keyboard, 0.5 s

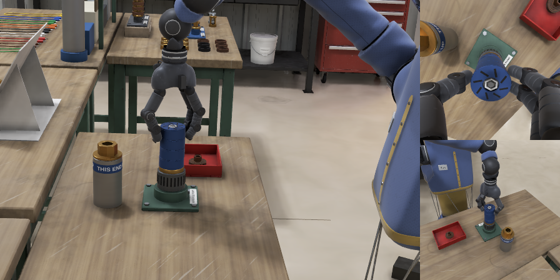R -66 566 1620, 0 100 0, 86 0 52, 58, tips 0 -41 177, 15 40 178, -15 40 178. Camera 750, 2 34 94, 100 -5 0

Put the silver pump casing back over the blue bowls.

> a29 r64 s6 q19 z17 thumb 0 -8 0 index 0 6 0 middle 0 6 0
